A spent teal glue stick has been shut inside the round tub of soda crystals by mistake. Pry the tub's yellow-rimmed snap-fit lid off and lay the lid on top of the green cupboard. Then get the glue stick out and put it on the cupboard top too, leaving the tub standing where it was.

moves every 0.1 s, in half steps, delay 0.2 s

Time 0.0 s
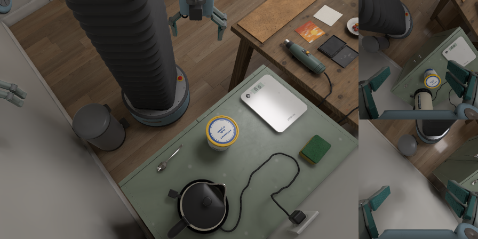C568 R360635324500600500600500490120e365596380 L503632369500600500600500490120e526533407

hold
L500500500500502500500
L504502495497508500500
L509504489492518501500
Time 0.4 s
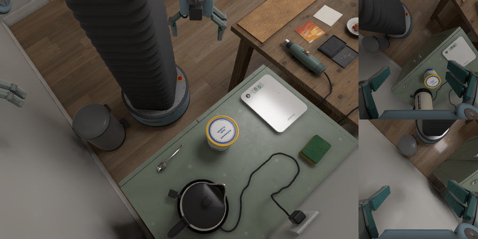C568 R360635324500600500600500490120e365596380 L503632369500600500599500490120e526533407

L515508481486528502500
L521512473482540501500
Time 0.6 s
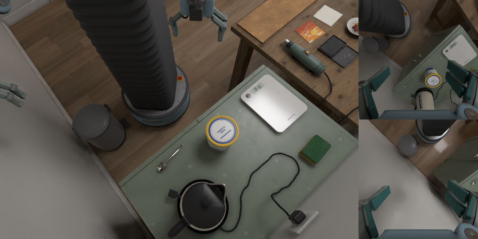C568 R360635324500600500600500490120e365596380 L504632368500600498599500486120e527534407

L527516465476550499500
L529520457471558495500
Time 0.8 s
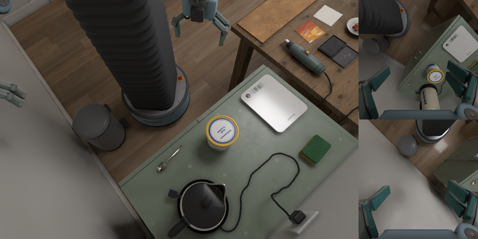C568 R360635324500600500600500490120e365596380 L505633367499600494597500477120e531537409

L530522449465566490500
L529522444458572482500
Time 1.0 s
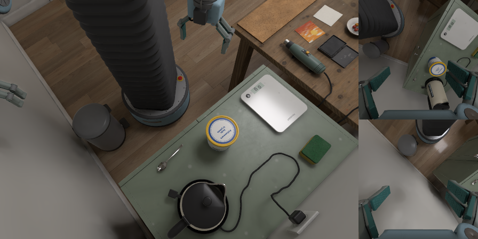C568 R360635324500600500600500490120e365596380 L509635362496599484589496455120e536542412

L530520439451572474500
L530520437448572466500
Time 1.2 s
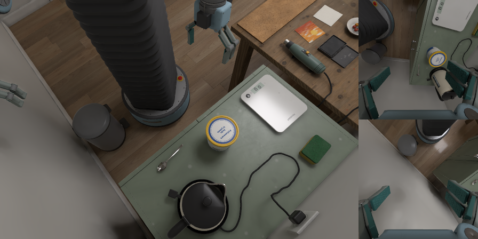C568 R360635324500600500600500490120e365596380 L512638356494596472574485434120e541550415

L528520435445570457500e528640555
L524518437442564447500e512654553
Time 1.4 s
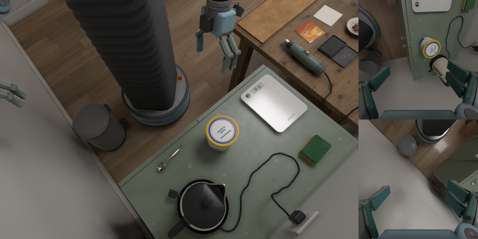C568 R360635324500600500600500490120e365596380 L515640349493590457552466421120e546560420

L519514441444554438500
L515508446448546431500
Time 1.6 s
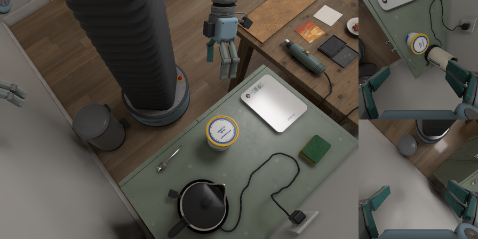C568 R360635324500600500600500490120e365596380 L518642343494580441523443421120e550574425

L510506455450536425500
L506504464456526420500
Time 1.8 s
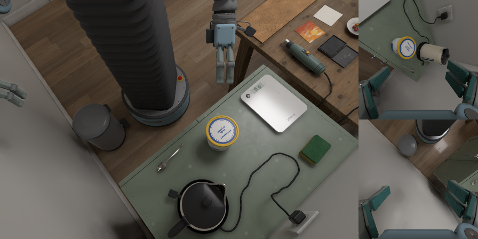C568 R360634324500600500600500490120e365596380 L520644336498568427492427432120e549591430

L500500474465516419500
L494496482472506419500
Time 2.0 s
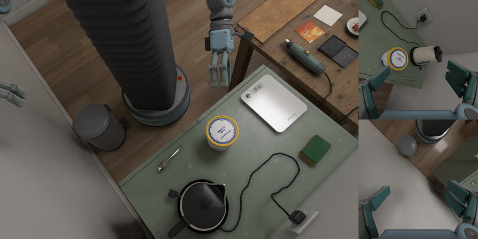C568 R360635324500600500600500490120e365596380 L522645332505554416462423448120e545606434

L489496489479500423500
L485494493487496426500
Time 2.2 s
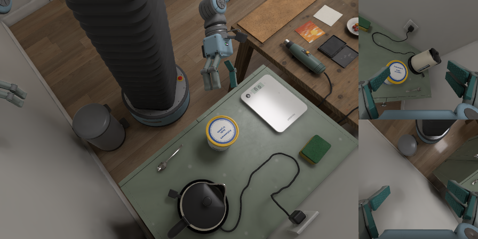C568 R360635324500600500600500490120e365596380 L521644329515541410438433460120e537620437

L483492499494492434500
L481492505499490440500
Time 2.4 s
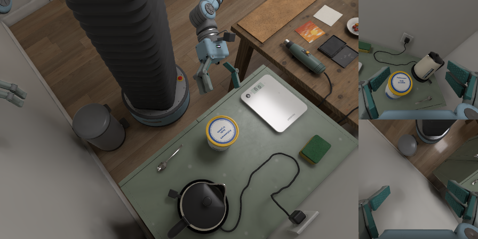C568 R360635324500600500600500490120e365596380 L520644328525530408421451463120e527632438

L481490505501490450500
L483492505503490461500
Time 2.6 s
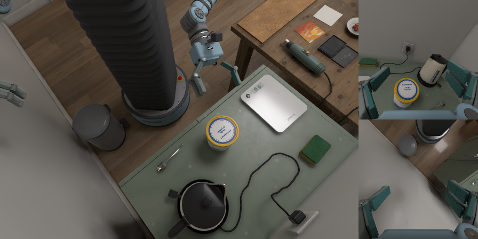C568 R360635324500600500600500490120e365596380 L518643328534521408413471461120e517639438

L486494504504492470500
L489494504503494480500
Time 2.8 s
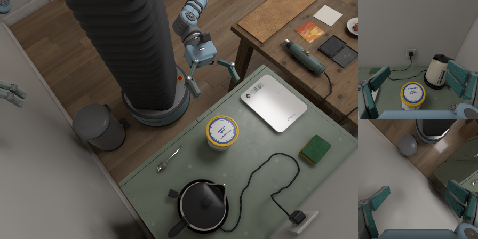C568 R360635324500600500600500490120e365596380 L516642329541516410410487457120e508644438

L493496502500498490500
L499498502500500497500
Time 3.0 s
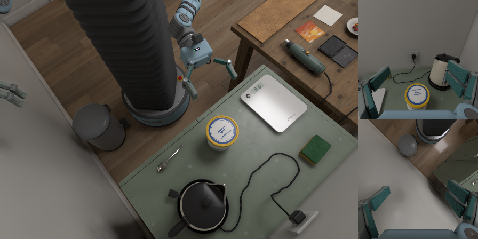C568 R360635324500600500600500490120e365596380 L515642329545513411411498455120e502647438

hold
hold
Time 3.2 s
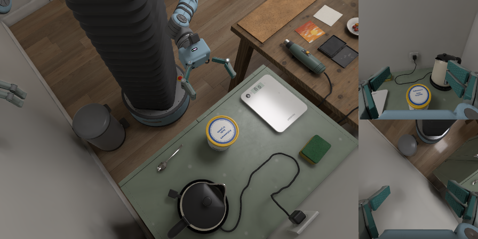C568 R360635324500600500600500490120e365596380 L514641329546512412411500454120e499647438

hold
L500502500
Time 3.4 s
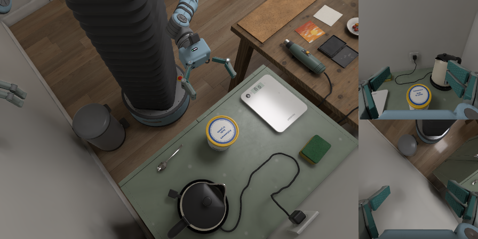C568 R360635324500600500600500490120e365596380 L514641329545512412411500454120e499647438

R499506502e500506500 L500506500e497506500
R499516502e500518500 L500516500e497516500
R500528500e500528500 L500528500e498530499
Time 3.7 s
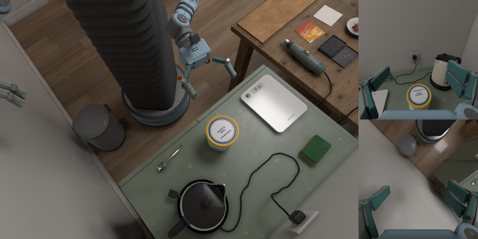C568 R360635324500600500600500490120e365596380 L514641329545512412411500454120e500647438

R500536500e500538500 L500536500e498540499
R500544500e500544500 L500546500e497544500
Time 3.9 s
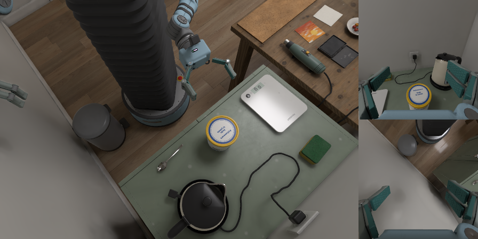C568 R360636324500600500600500490120e365598380 L514643329546512412411500454120e499649438

R500550500e500546500 L500550500e496544502
R500548500e500544500 L500546500e497544500
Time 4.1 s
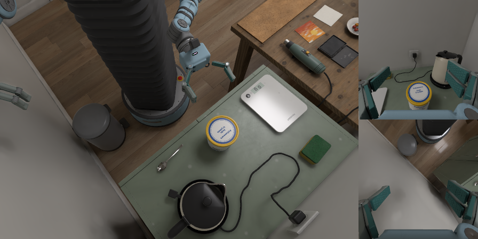C568 R360639324500600500600500490120e365602380 L514646329546512412411500454120e499653438

R500544500e500544500 L499542502e500544500
R500540500e500542500 L499540502e500542500
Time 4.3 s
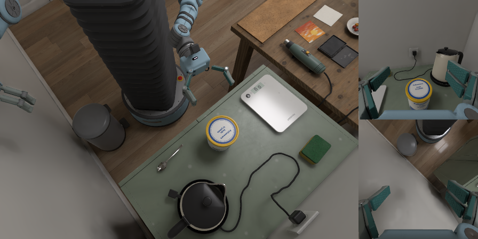C568 R360646324500600500600500490120e365607381 L514653329546512412411500454120e499657438

R502540501e500542500 L500542500e500542500
R500538500e500540500 L500538500e501542498
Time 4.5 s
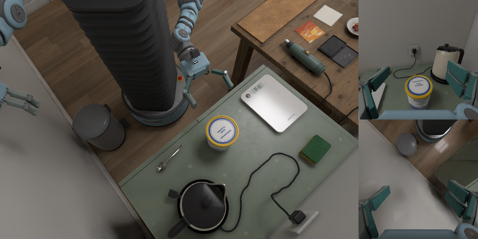C568 R360651324500600500600500490120e365612381 L514658329545512412411500454120e499662438

R500540500e500542500 L500540500e500542500
R500540500e500542500 L500540500e500542500
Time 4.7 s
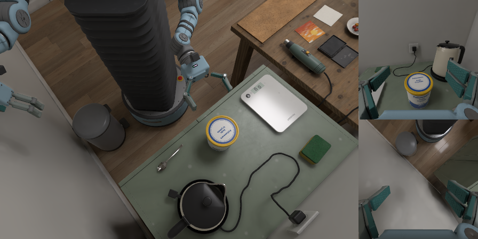C568 R360656324500600500600500490120e365616381 L514663329545512412411500454120e499667438

R500542500e500542500 L500542500e500542500
R499542502e500544500 L502542501e500544500
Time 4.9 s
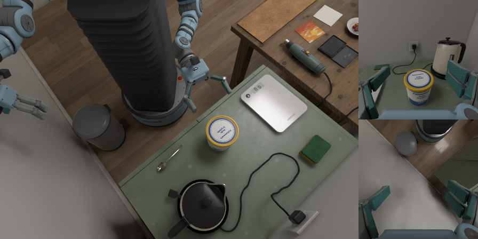C568 R360660324500600500600500490120e365621381 L514667329545512412411500454120e499672438

R500542500e500544500 L502542501e500542500
R500542500e500542500 L500542500e498542499
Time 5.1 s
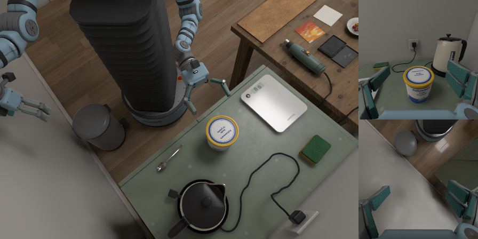C568 R360665324500600500600500490120e365625381 L514672329545512412411500454120e499676438

R500540500e500542500 L500540500e498542499
R500540500e500542500 L500540500e498542499
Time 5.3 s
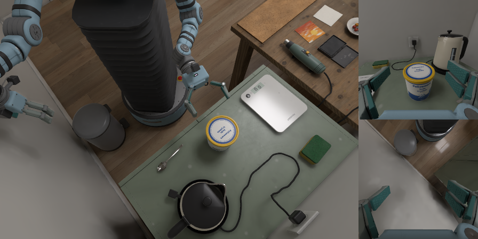C568 R360670324500600500600500490120e365630381 L514676329545512412411500454120e499681438

R500540500e500542500 L499540502e500542500
R500538500e500540500 L499538502e500542500
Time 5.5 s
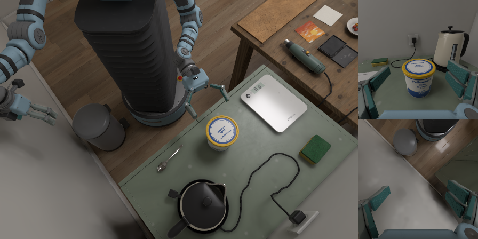C568 R360674324500600500600500490120e365635381 L514681329546512412411500454120e499685438

R499532502e500538500 L500532500e502542497
R499520502e500528500 L500520500e502530497
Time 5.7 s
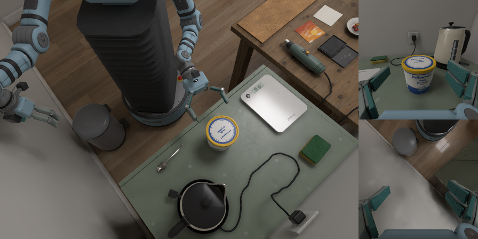C568 R360679324500600500600500490120e365639380 L514685329545512412411500454120e499690438

R500510500 L500510500e501516498
hold
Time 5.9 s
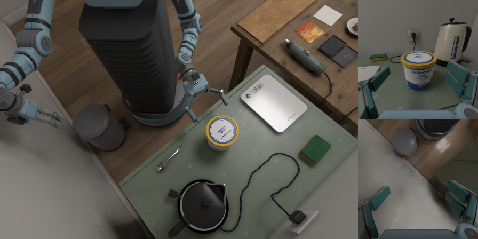C568 R360682324500600500600500490120e365643380 L514688329545512412411500454120e499694438

R502502501
hold
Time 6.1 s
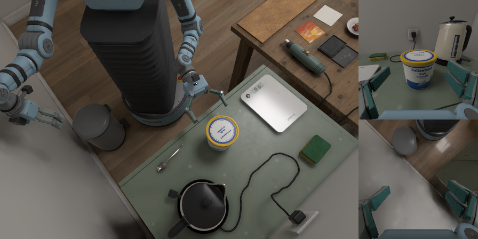C568 R360683324500600500600500490120e365645380 L514690329545512412411500454120e500697438

hold
L508516486494498495500
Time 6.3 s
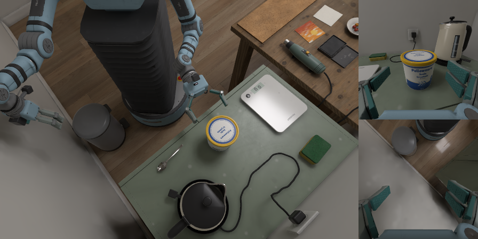C568 R360683324500600500600500490120e365645380 L514690329545512412411500454120e500696438

L516530467489500489500
L524534447489502489500
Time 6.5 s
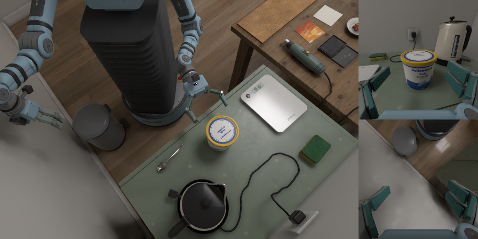C568 R360684324500600500600500490120e365645380 L514690329545512412411500454120e499696438

L528528438492502491500
L530516439494500495500
